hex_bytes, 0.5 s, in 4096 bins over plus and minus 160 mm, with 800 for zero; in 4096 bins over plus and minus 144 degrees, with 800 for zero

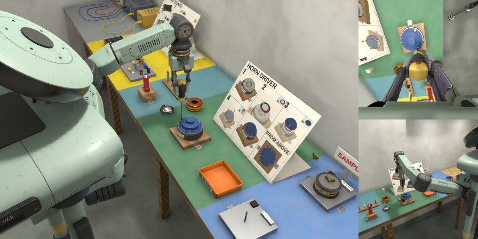R 9 694 1077, 0 100 0, -96 1 -30, 31. Base. Camera 924, 0 62 79, 100 0 0

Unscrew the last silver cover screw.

8187F581A7FF800494FFF800800800
